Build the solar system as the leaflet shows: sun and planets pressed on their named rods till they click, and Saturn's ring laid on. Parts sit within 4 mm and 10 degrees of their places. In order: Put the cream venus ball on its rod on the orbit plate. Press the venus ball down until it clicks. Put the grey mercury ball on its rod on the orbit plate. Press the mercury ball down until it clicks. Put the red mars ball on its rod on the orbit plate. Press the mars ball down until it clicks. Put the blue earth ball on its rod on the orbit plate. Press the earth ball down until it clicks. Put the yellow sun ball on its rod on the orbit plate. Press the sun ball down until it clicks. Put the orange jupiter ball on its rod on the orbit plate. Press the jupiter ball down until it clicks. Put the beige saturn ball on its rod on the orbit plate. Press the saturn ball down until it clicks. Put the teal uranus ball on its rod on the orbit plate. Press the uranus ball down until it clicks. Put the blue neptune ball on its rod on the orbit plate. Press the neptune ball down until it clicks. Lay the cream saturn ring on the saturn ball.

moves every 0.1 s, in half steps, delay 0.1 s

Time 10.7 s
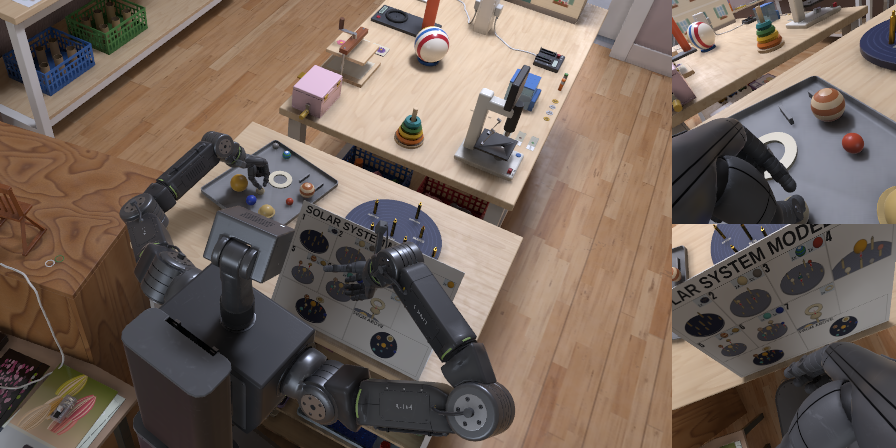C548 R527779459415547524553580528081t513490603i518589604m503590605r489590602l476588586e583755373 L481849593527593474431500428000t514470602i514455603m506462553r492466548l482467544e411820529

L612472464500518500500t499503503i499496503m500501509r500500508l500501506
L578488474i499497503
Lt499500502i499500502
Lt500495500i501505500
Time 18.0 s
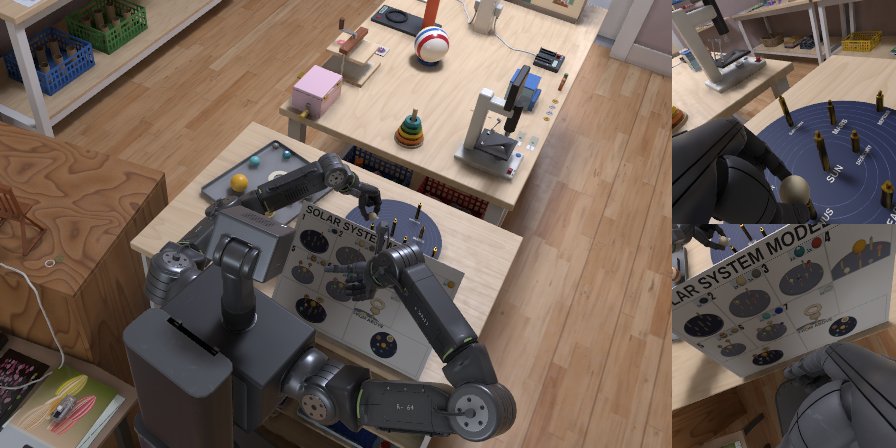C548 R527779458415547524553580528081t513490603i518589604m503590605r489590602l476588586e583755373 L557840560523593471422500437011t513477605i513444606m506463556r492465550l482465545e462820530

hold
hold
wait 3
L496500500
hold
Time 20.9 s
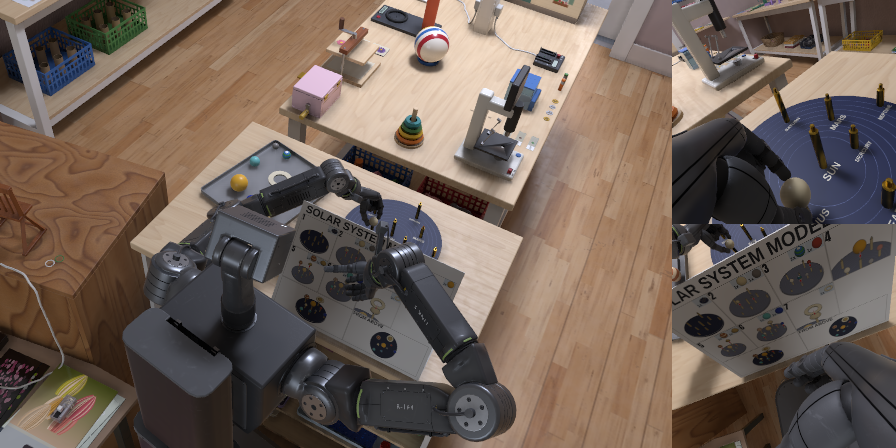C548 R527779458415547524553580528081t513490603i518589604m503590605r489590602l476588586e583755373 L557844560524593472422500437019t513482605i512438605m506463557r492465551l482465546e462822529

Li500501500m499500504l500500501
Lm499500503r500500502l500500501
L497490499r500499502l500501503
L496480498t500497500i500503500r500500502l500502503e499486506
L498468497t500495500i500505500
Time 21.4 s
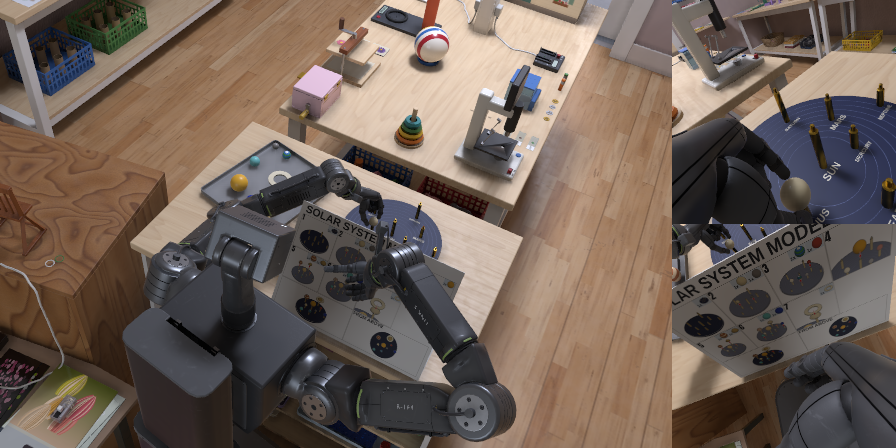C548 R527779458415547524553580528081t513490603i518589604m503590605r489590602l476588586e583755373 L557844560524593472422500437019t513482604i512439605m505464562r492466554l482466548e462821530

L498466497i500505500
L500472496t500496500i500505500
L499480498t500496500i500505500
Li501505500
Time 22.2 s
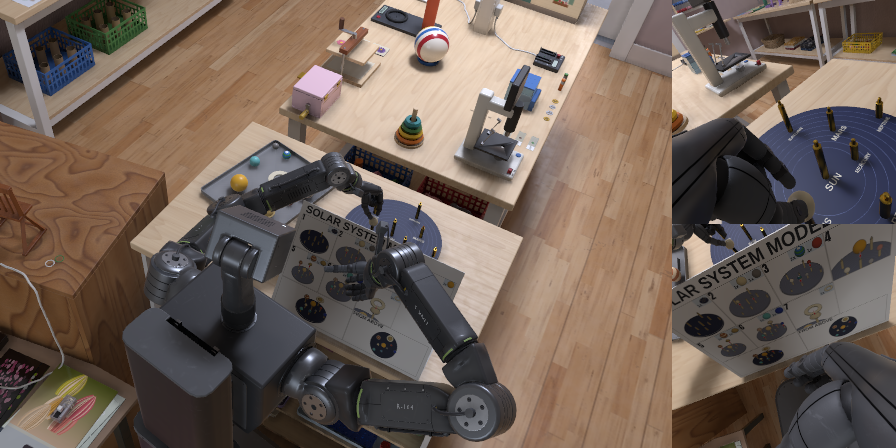C548 R527779458415547524553580528081t513490603i518589604m503590605r489590602l476588586e583755373 L557838560524593472422500437003t513473604i514451606m505463562r492467555l482467550e462819531

L497506499t499496500i500506500
L497512499t500496500i501505499
L497518499t500496500
L497522499t500496500
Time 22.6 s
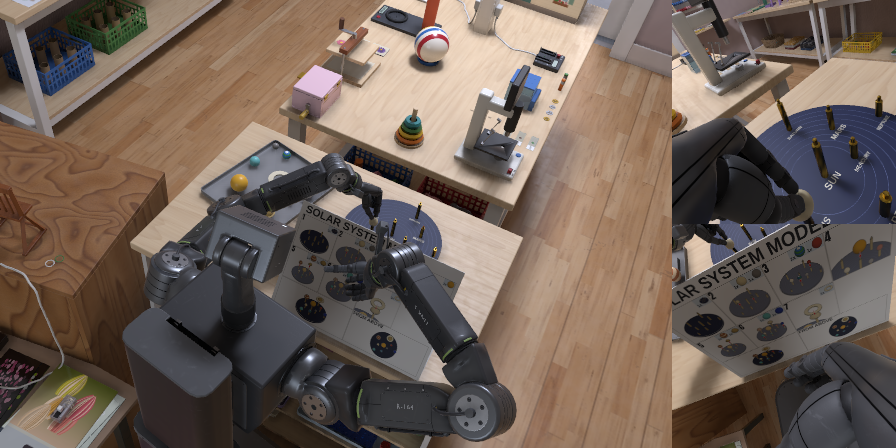C548 R527779458415547524553580528081t513490603i518589604m503590605r489590602l476588586e583755373 L557840560524593472422500437000t513469604i514457605m505463562r492467555l482467550e462820530

L498524497t500495500i500501500
L498524497498500501500t500496499i500502500
L498522497t500495498i500504499m500500498r499499498l501499499
L499510498t501494498i501505498m500500497r500500498l501500498
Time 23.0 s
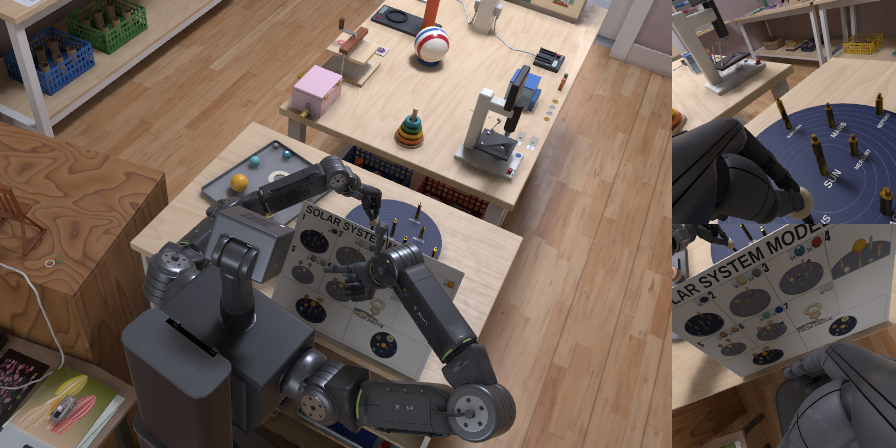C548 R527779458415547525553580529081t513490603i518589604m503590605r489590602l476588586e583754373 L557841560525593472422502437000t512467605i514458605m505463562r492467555l482467550e462820530

L499500498r500500498
L499490498t501497499i500501500m501500500
L498482497t501503500i499494501m500500502r500500501l500500501
Lt500507500i498490501m500500503r500500502
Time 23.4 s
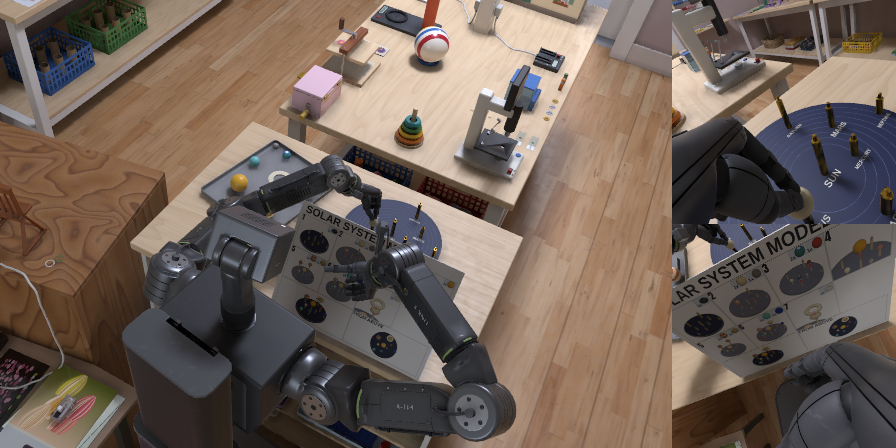C548 R527779459415547524553580528081t513490603i518589604m503590605r489590602l476588586e583755373 L557840560524593471422500437000t512467605i514457605m505463560r492467553l483467548e462820530

Li499491500
Ll500500501
L497496499
hold
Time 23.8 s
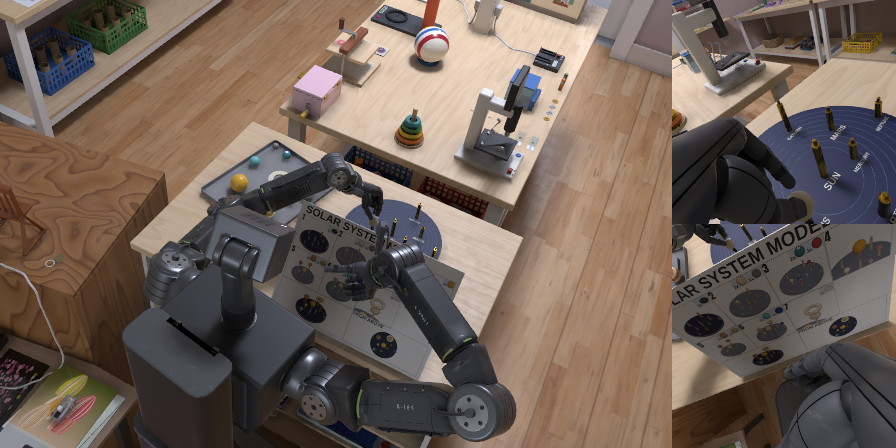C548 R527779458415547524553580528081t513490603i518589604m503590605r489590602l476588586e583755373 L557838560524593471422500437005t512474605i513448605m505463562r492467555l482467550e462819530

hold
L492478505t500504500i499495500
L482458516t500502500i499498500
L459448543499494498500t500507500i499493500
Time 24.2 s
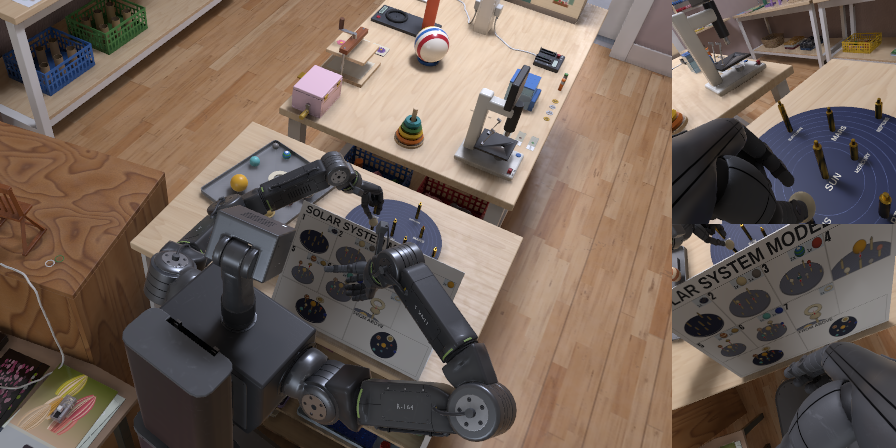C548 R527779458415547524553580528081t513490603i518589604m503590605r489590602l476588586e583755373 L557836561523593471422500437009t512476605i513445605m505463562r492467555l482467550e462818531

L434452568499484498500t500509500i500491500
L412466589498464497500
L403478600497448495500
L395486607497440495500e431496515
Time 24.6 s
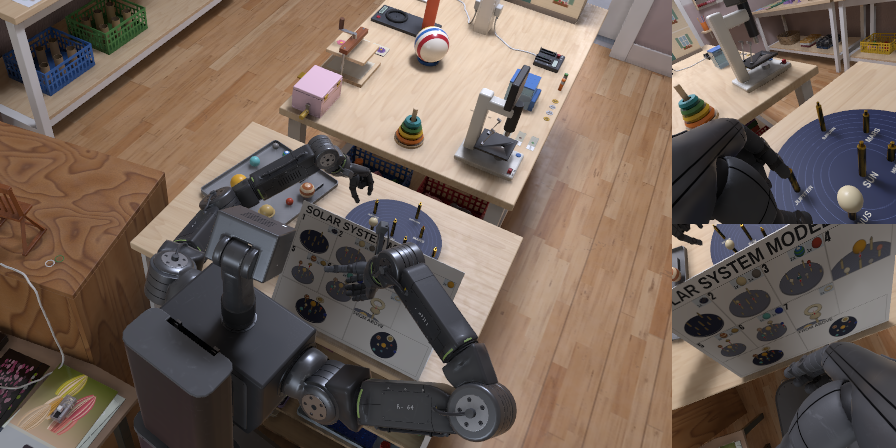C548 R527779459415547524553580528081t513490603i518589604m503590605r489590602l476588586e583755373 L545830574529592474433500426022t512484605i513437605m505463562r492467555l482467550e454815534

L392492609497438495500e432494512
L387496610497440495500
L385496606498442494500
L384496605498442494500
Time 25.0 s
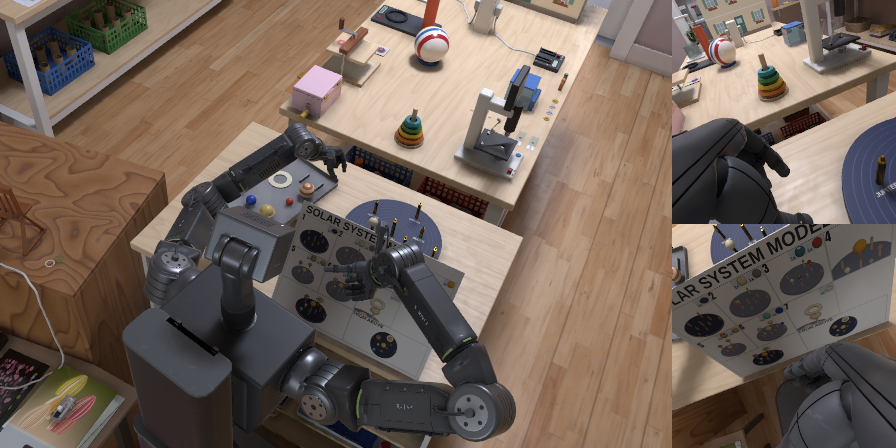C548 R527779459415547524553580528081t513490603i518589604m503590605r489590602l476588586e583755373 L528829592539590484461500408022t512485605i513436605m505463562r492467555l482467550e444815536

L383496603500442496500
L381496604500442496500
L382496601501444494500
L384496597501446494500
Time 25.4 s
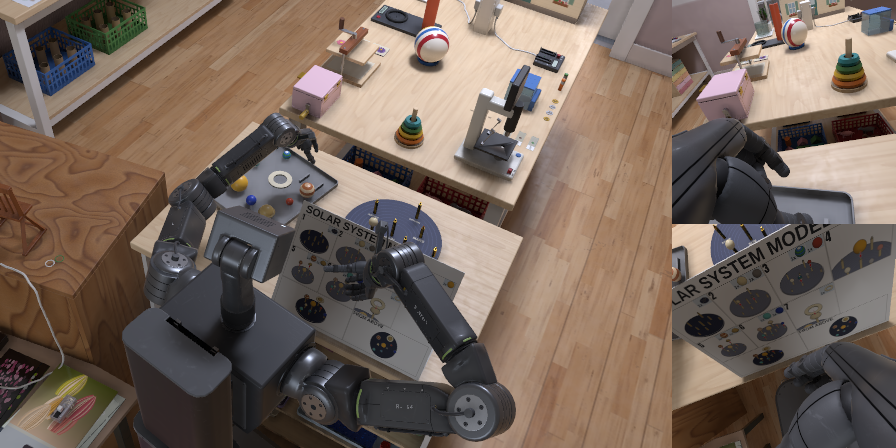C548 R527779459415547524553580528081t513490603i518589604m503590605r489590602l476588586e583755373 L510828609545589496492500400022t512485605i513436605m505463562r492467555l482467550e437813536

L390496592501450494500
L402496581501456497500e493474504
L416496570501462497500
L435498554502470499500
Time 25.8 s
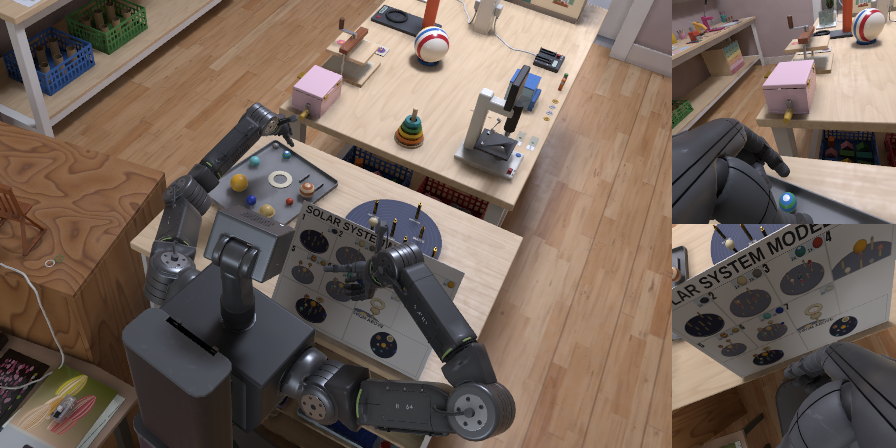C548 R527779459415547524553580528081t513490603i518589604m503590605r489590602l476588586e583755373 L494828624547588508518500402022t512485605i513436605m505463562r492467555l482467550e435810537

L453498537502476499500
L472498520
L487498509
hold
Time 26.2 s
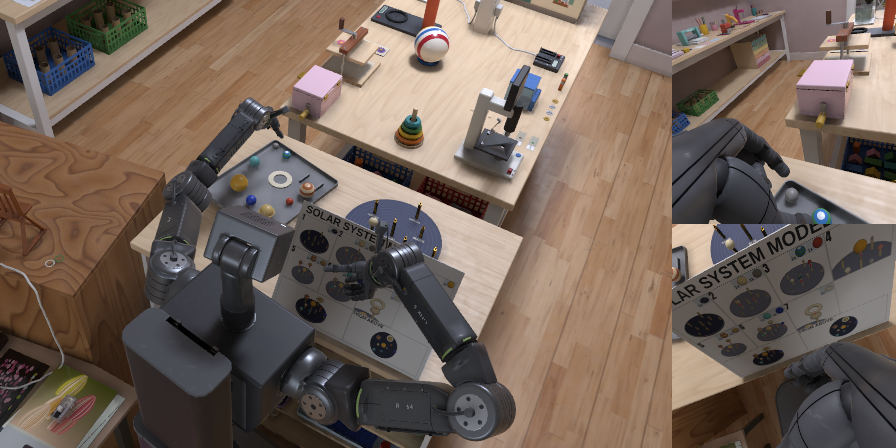C548 R527779459415547524553580528081t513490603i518589604m503590605r489590602l476588586e583755373 L487828629547587513528500404022t512485605i513436605m505463562r492467555l482467550e435808537

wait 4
L501498497
L502498496
hold
hold
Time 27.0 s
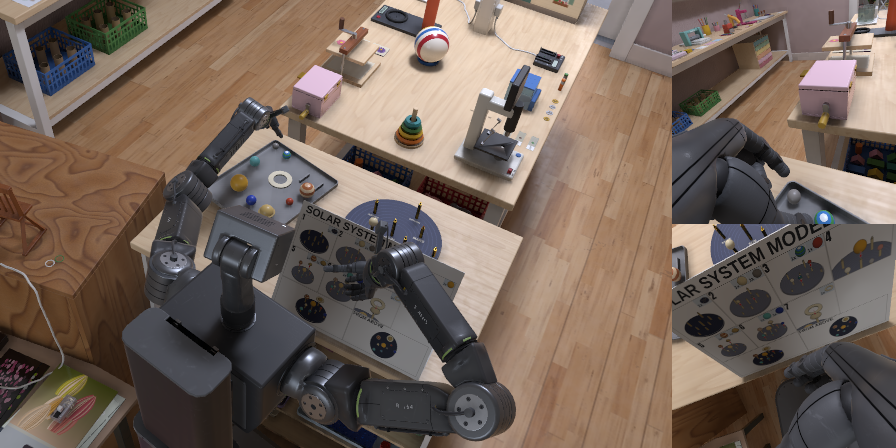C548 R527779459415547524553580528081t513490603i518589604m503590605r489590602l476588586e583755373 L488828629546588514528500404022t512485605i513436605m505463562r492467555l482467550e435808537

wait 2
L498498497
L493498497 B500500498
L487498499500498500500 B499500496
L481498500 B499500495
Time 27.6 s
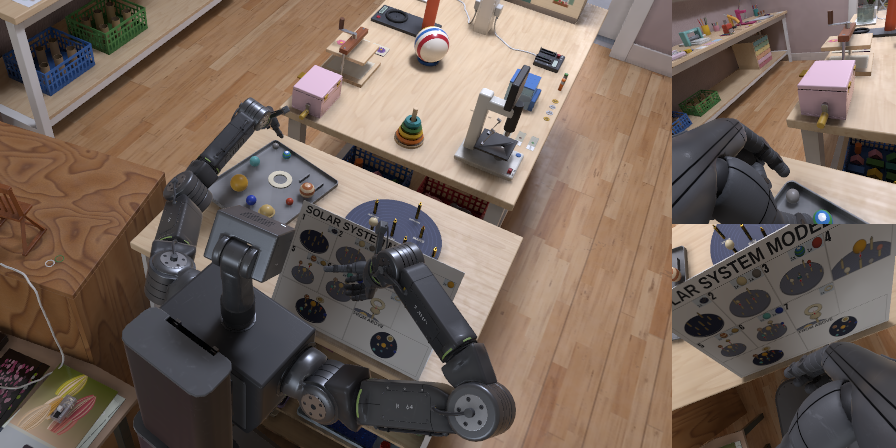C548 R527779458415547525553580528081t513490603i518589604m503590605r489590602l476588586e583755373 L488828629546588513527500404022t512485605i513436605m505463562r492467555l482467550e435809537

L475496502500496500500 B499501493
L469498500500494500500 B499501491
L463498502500494500500 B498501489
L456498502500494500500 B498501487
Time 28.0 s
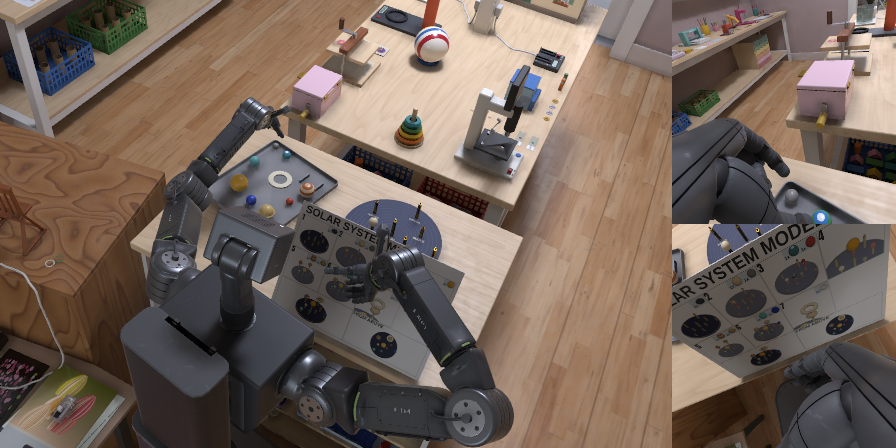C548 R527779457416547527554580527081t513490603i518589604m503590605r489590602l476588586e581755370 L488828629546588513528500404022t512485605i513436605m505463562r492467555l482467550e435809538

L450496503500494500500 B498501485
L446498504500492500500 B498501484
L440498507500490500500 B497501483
L437498505500490500500 B497501482
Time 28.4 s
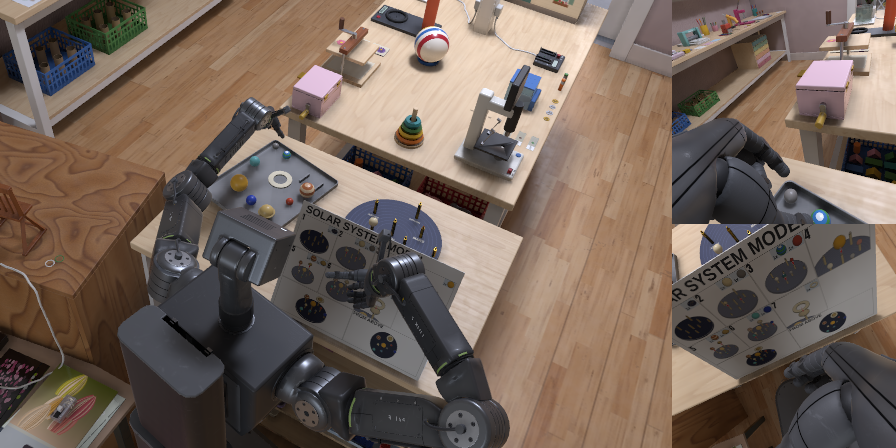C548 R528779453417547531555580524081t513490603i518589604m503590605r489590602l476588586e578755364 L489828629546588513527500404022t512485605i513436605m505463562r492467555l482467550e435809539

L429498505500490500500 B497501480
L425498505500490500500 B497502479
L423500506500488500500 B497502478
L418500509500488500500 B497502477
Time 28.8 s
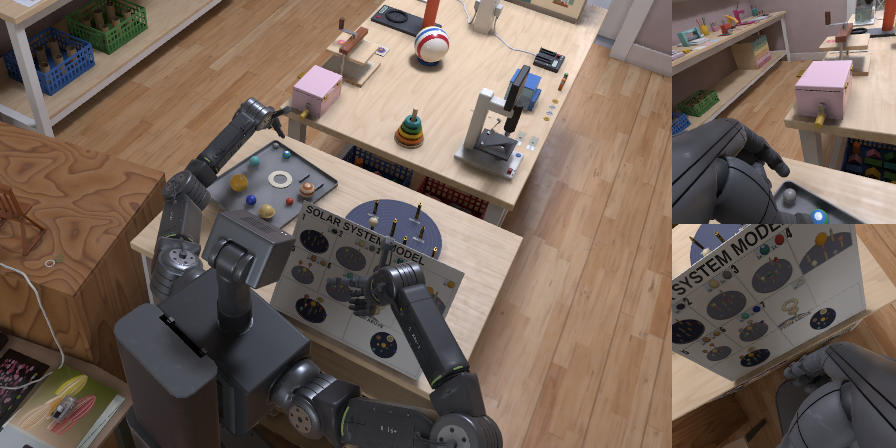C548 R529779449419547536556580521081t513490603i518589604m503590605r489590602l476588586e573755357 L489828629547588513527500404022t512485605i513436605m505463562r492467555l482467550e434810539

L417498508500488500500 B496501476
L414498507500488500500 B496501475
L412496507500486500500 B496502475
L410498508500486500500 B497502475
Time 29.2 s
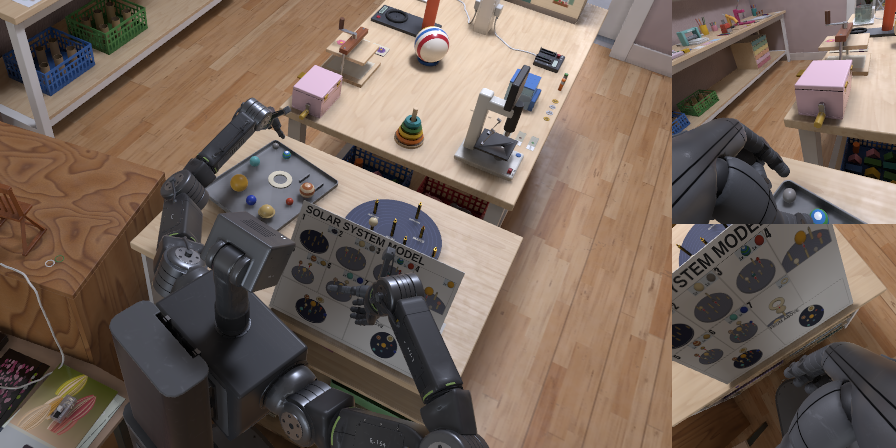C548 R530779444422547541557580517081t513490603i518589604m503590605r489590602l476588586e567755349 L489828629547587513527500404022t512485605i513436605m505463562r492467555l482467550e433810540

L409500510500486500500 B496502475
L409498510500486500500e440486488 B496502475
L410496508500486500500e443488489 B496502475
L409496506500486500500e444486491 B497502475
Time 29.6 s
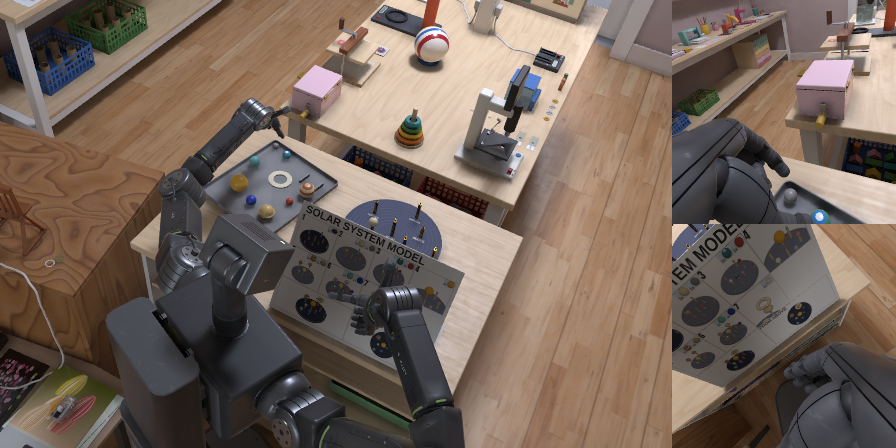C548 R530779439425547547559580513081t513490603i518589604m503590605r489590602l476588586e561755341 L488828629547587513528500404022t512485605i513436605m505463562r492467555l482467550e431809541

L412498507500488500500e446488489 B496501475
L414498507500488500500 B496501475
L416498506500488500500 B497502476
L418496505500488500500 B497502477
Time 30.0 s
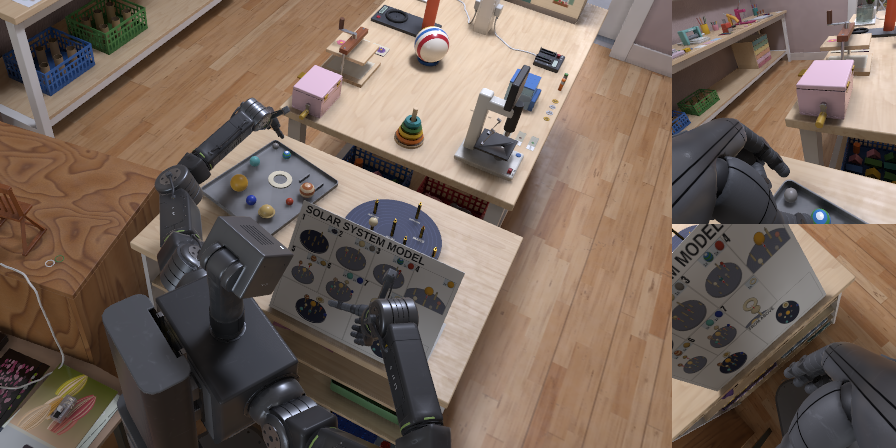C548 R530779434429547552559580509081t513490603i518589604m503590605r489590602l476588586e554754334 L488828629547587513527500404022t512485605i513436605m505463562r492467555l482467550e429807541

L422498507500488500500 B497502479
L424498508501488502500 B497501480
L429496505501490502500 B497501481
L435498506500490500500 B497501481
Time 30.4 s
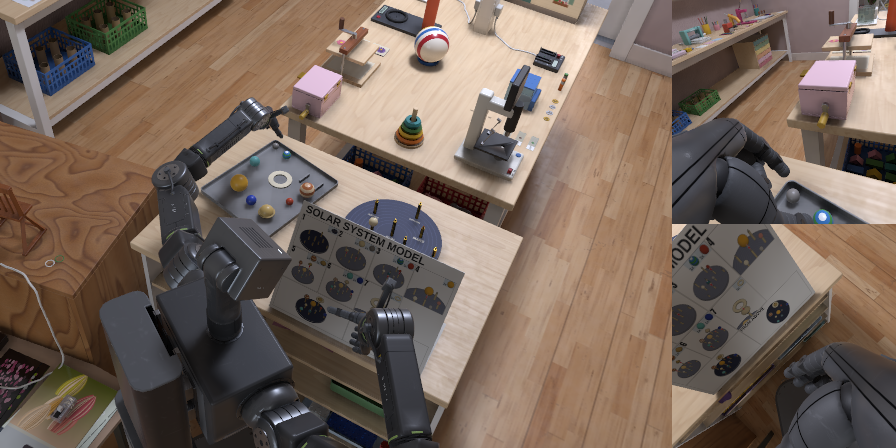C548 R530779430432547556560580505081t513490603i518589604m503590605r489590602l476588586e547754329 L487828629547587514528500404022t512485605i513436605m505463562r492467555l482467550e427803541

L438496504500492500500 B497501483
L444498505500492500500 B498501485
L448498504500492500500 B498501487
L456498502 B498501488
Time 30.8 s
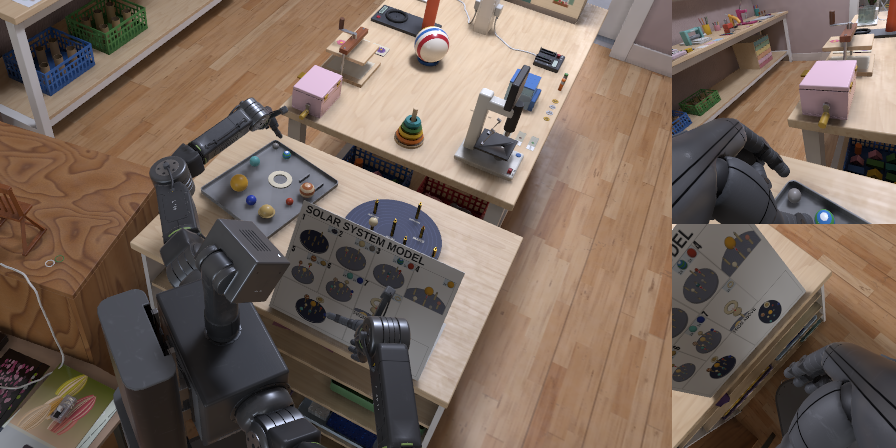C548 R529779426435547559560580502081t513490603i518589604m503590605r489590602l476588586e542754325 L487828629547587514528500404022t512485605i513436605m505463562r492467555l482467550e426799541

L461498501498494501500 B498501489
L467496500 B499501491
L474496500500496500500 B499501493
L481498500500496500500 B499500496
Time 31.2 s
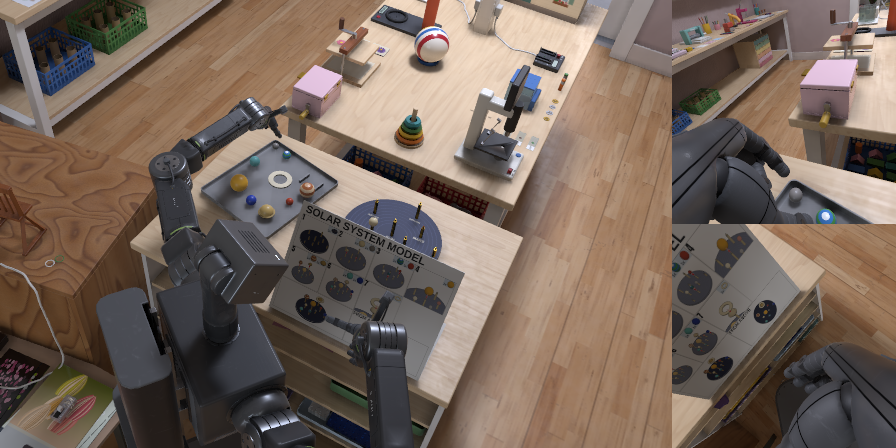C548 R529779424436547561560580501081t513490603i518589604m503590605r489590602l476588586e539754323 L486828629547587513528500404022t512485605i513436605m505463562r492467555l482467550e426796541

L487496499 B500500497
L499496498
L508498497501500502500
L503498498 B499500498
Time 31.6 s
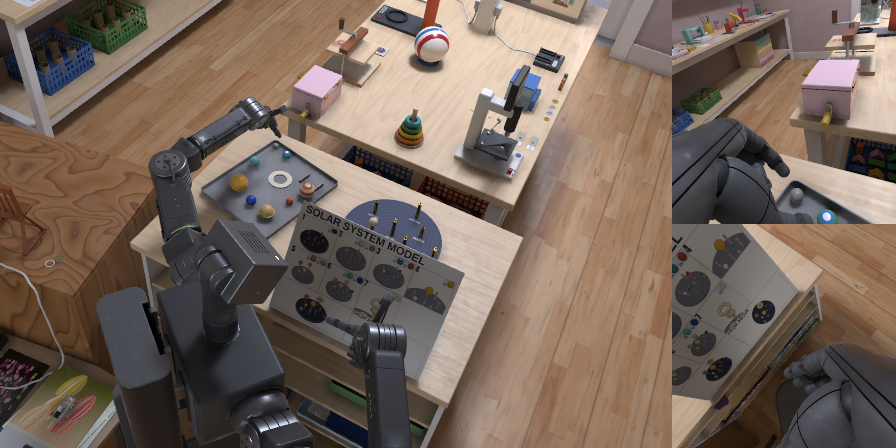C548 R529779424437547561560580500081t513490603i518589604m503590605r489590602l476588586e539754322 L487828629547587514529500404022t512485605i513436605m505463562r492467555l482467550e426796541

L492498498 B499500495
L479496497500498500500 B500501493
L470496498500496500500 B500501492
L465498501500494500500 B499501490
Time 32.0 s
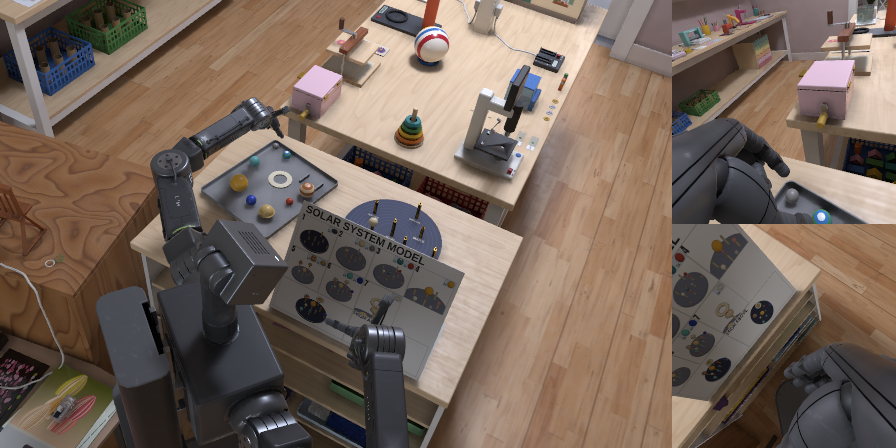C548 R529779423438547562560580499081t513490603i518589604m503590605r489590602l476588586e537754321 L488828629547587513528500404022t512485605i513436605m505463562r492467555l482467550e427794541

L458498501500494500500 B499501488
L452496500500494500500 B499502486
L445498499500492500500 B499502484
L441498500500492500500 B499502483
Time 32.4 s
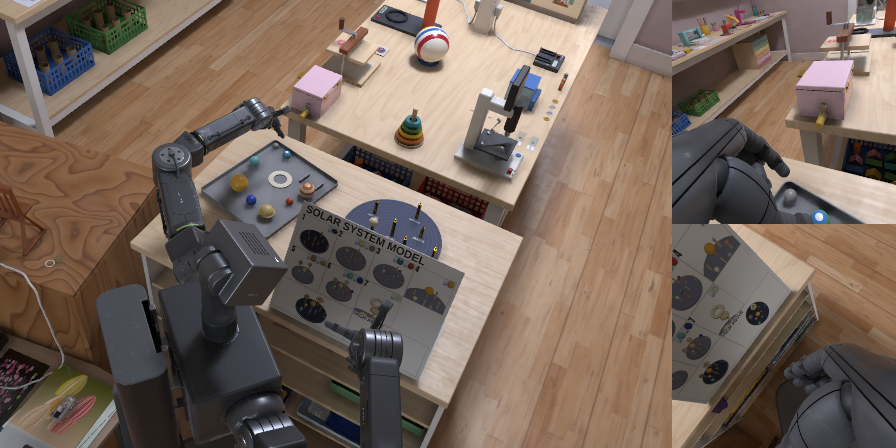C548 R528779420441547565560580496081t513490603i518589604m503590605r489590602l476588586e532754318 L489828629547587513527500404022t512485605i513436605m505463562r492467555l482467550e427788541

L435498501500492500500 B499502482
L432496501500490500500 B499502481
L426498502500490500500 B499503479
L423498502500488500500 B499503478
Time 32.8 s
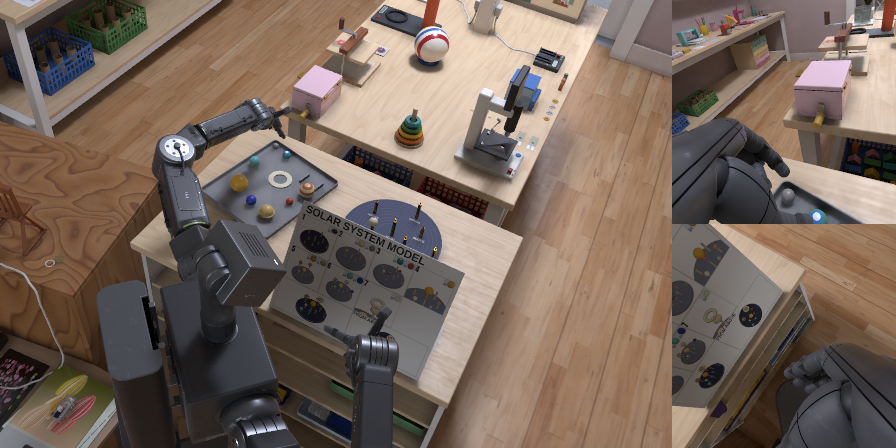C548 R528779417444547568560580494081t513490603i518589604m503590605r489590602l476588586e526754315 L490828629547587513527500404022t512485605i513436605m505463562r492467555l482467550e429781541

L418498502500488500500 B499503478
L416496502500488500500 B499502477
L411496502500488500500 B499503476
L408496501498486501500 B499503475
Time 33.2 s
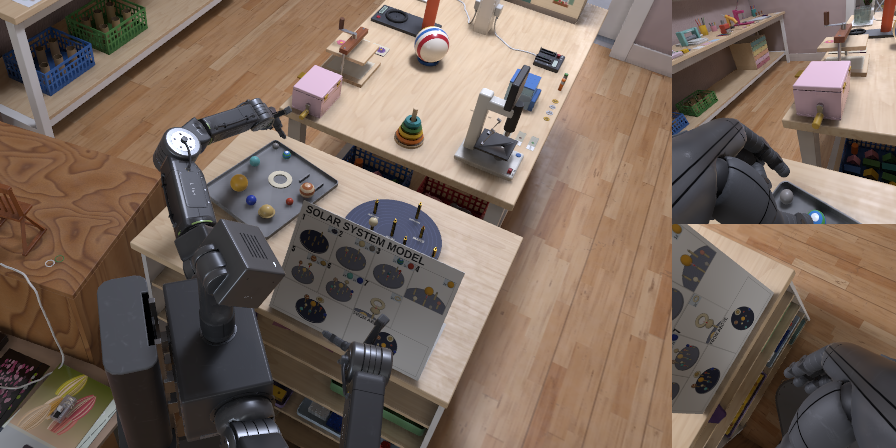C548 R527779414449547572559580490081t513490603i518589604m503590605r489590602l476588586e519755312 L490828629547587513527500404022t512485605i513436605m505463562r492467555l482467550e432775540

L407498503498486501500 B498503475
L407498503500486500500 B498503475
L407496503501486502500 B499503475
L407496503501488502500 B499503474
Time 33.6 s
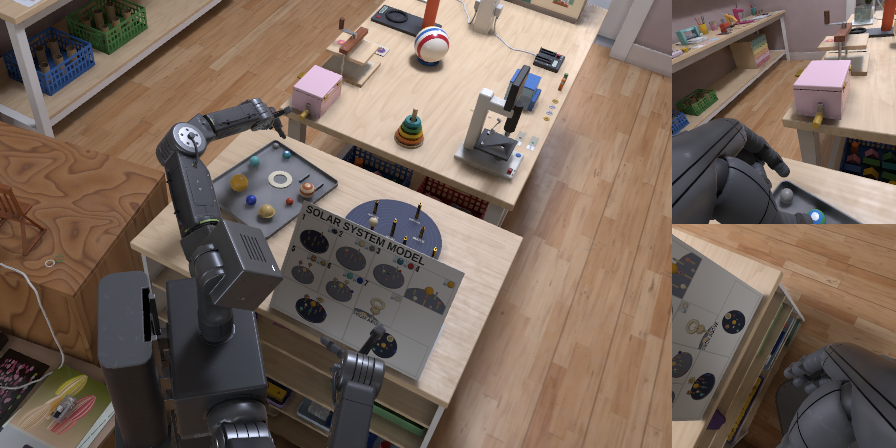C548 R526779410454547575558580485081t513490603i518589604m503590605r489590602l476588586e510754309 L490828629547587513527500404022t512485605i513436605m505463562r492467555l482467550e434771540

L408498504501488502500 B499503474
L407498503500488500500 B499503475
L407498503500486500500 B499503476
L411498502498486501500 B498502476
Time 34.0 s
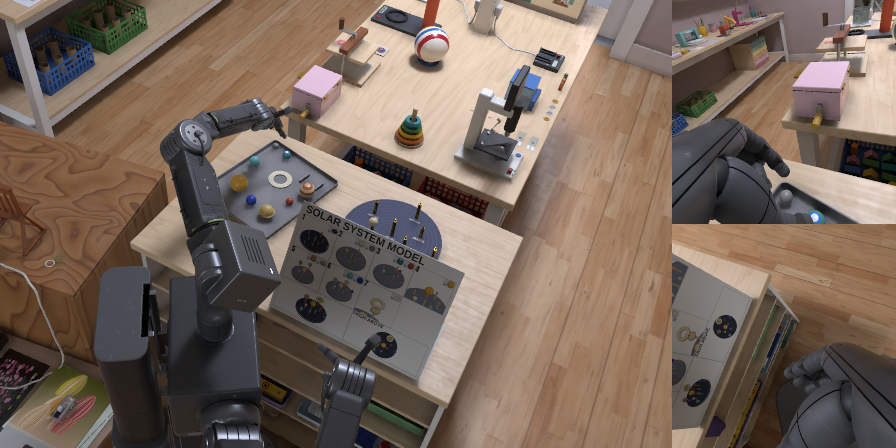C548 R524779406460547578557580481081t513490603i518589604m503590605r489590602l476588586e501754306 L490828629547587513527500404022t512485605i513436605m505463562r492467555l482467550e437768539

L414498503498486501500 B498502476
L418496502500488500500 B499503477
L420498501500488500500 B499503479
L424500503500490500500 B499502480
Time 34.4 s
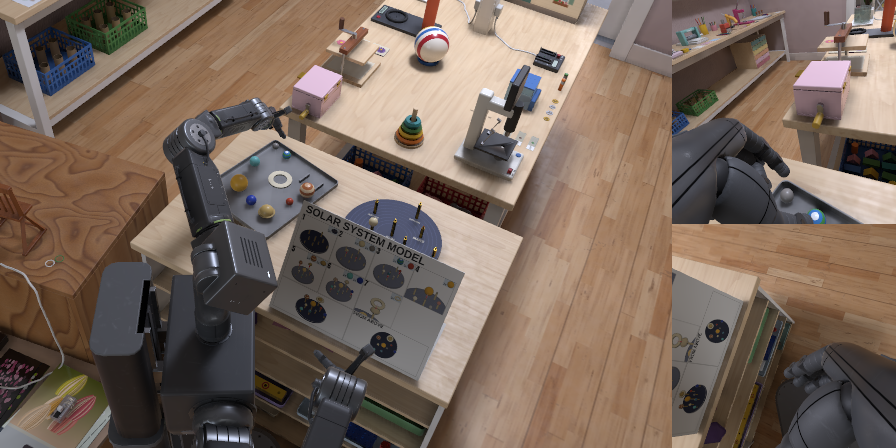C548 R523779402465547581555580477081t513490603i518589604m503590605r489590602l476588586e493754304 L489828629547587513527500404022t512485605i513436605m505463562r492467555l482467550e439767538

L428500503501490502500 B499502481
L432496501501490502500 B499502482
L437496502501490502500 B499502483
L443498503500492500500 B499502485
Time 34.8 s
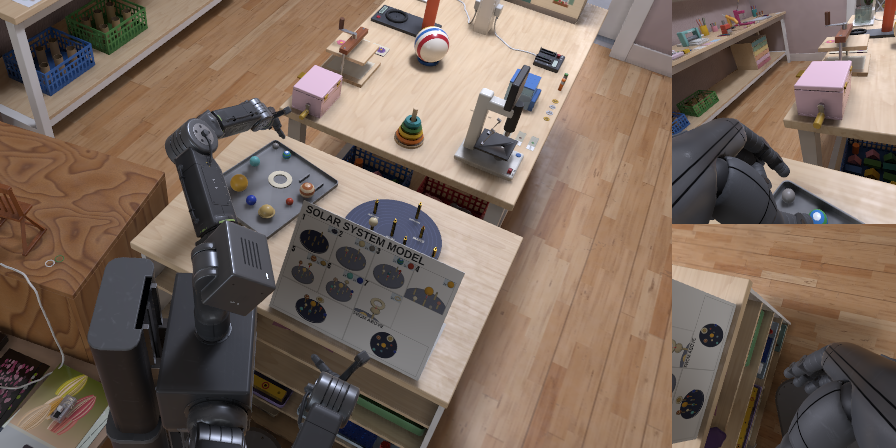C548 R521779399469547583554580474081t513490603i518589604m503590605r489590602l476588586e486754303 L489828629547587514527500404022t512485605i513436605m505463562r492467555l482467550e441766537

L449498502500492500500 B499502486
L455498500 B499501488
L460498500500494500500 B500501490
L467496500 B500501492
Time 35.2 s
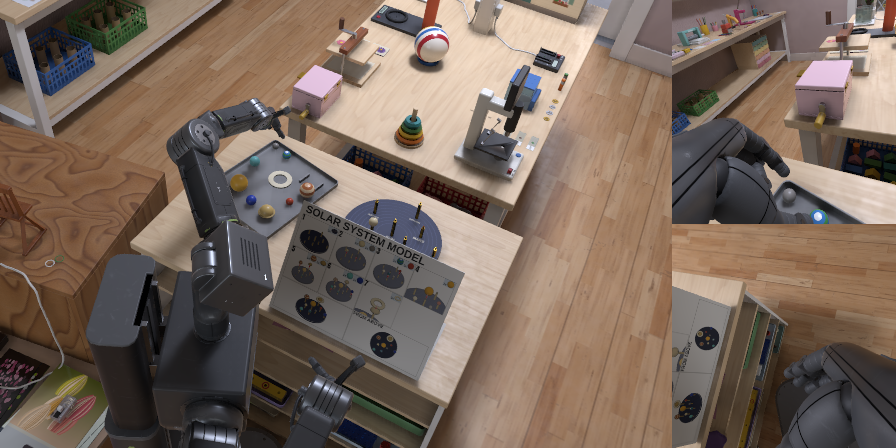C548 R520779397472547584553580472081t513490603i518589604m503590605r489590602l476588586e482754303 L489828629547587514527500404022t512485605i513436605m505463562r492467555l482467550e441766537

L474498500500496500500 B500501493
L481500500 B499501495
L486498500
hold
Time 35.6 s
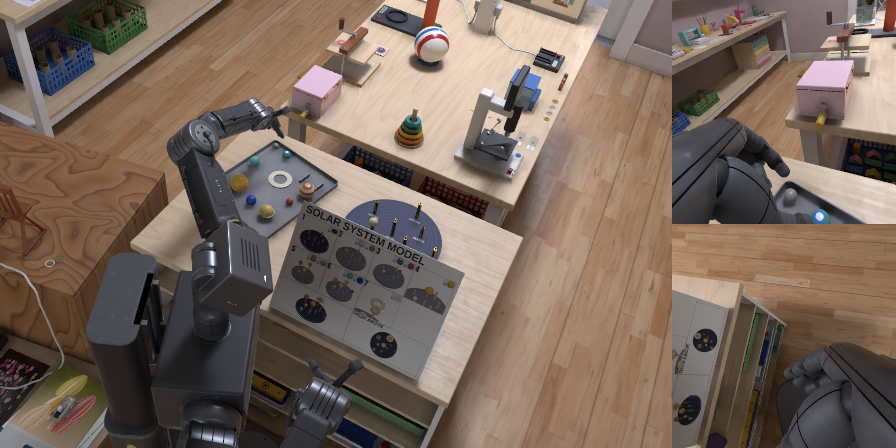C548 R520779397473547584553580472081t513490603i518589604m503590605r489590602l476588586e480754303 L488828629547587513527500404022t512485605i513436605m505463562r492467555l482467550e441766537

hold
hold
L486500511500502500500t501498500i500502500
L471506525500506500500
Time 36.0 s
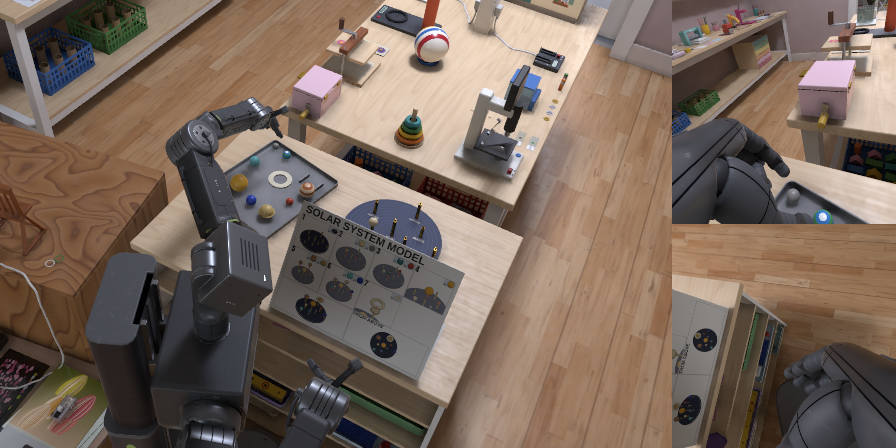C548 R520779397473547584553580472081t513490603i518589604m503590605r489590602l476588586e480754303 L487828630547587514527500404022t512484605i513437605m505463562r492467555l482467550e441767537

L464528547500512500500t500499500
L467554559500516500500
L488576560500516500500
L507586552501514502500
